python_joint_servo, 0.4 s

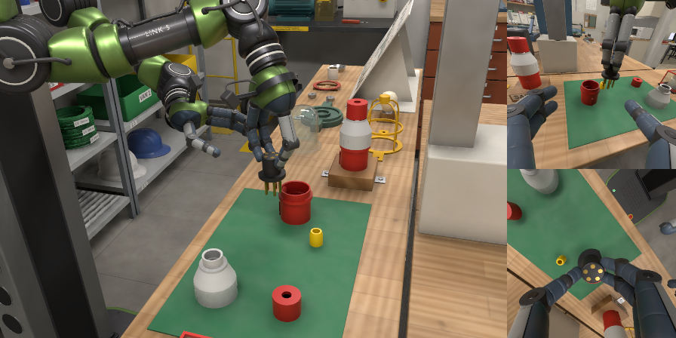R joints -32 14 88 -35 -86 -117, 532 -6 143, -3 1 -100, -83 56 3, 23, tips 0 -20 145, 12 21 147, -12 19 146. L joints -10 -30 98 96 -45 -10, 422 73 123, 93 -25 -26, -26 -97 0, 94, tips 0 56 146, 12 -55 147, -12 -55 147. Torso joints 828. Camera 789 -666 492, -36 81 -46, 92 38 -5
right.servo_j([-0.563, 0.250, 1.535, -0.607, -1.498, -2.038])
right.gripper.move(0.023)
right.move_thumb(0.000, -0.020, 0.145)
right.move_index(0.012, 0.021, 0.147)
right.move_middle(-0.012, 0.019, 0.146)
left.servo_j([-0.166, -0.515, 1.708, 1.667, -0.793, -0.167])
left.gripper.move(0.094)
left.move_thumb(0.000, 0.056, 0.146)
left.move_index(0.012, -0.055, 0.147)
left.move_middle(-0.012, -0.055, 0.147)
torso.move(0.828)

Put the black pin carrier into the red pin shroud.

right.servo_j([-0.580, 0.316, 1.444, -0.481, -1.279, -2.320])
right.gripper.move(0.008)
right.move_thumb(0.000, -0.012, 0.142)
right.move_index(0.012, 0.013, 0.145)
right.move_middle(-0.012, 0.013, 0.145)
left.servo_j([-0.166, -0.517, 1.709, 1.668, -0.793, -0.168])
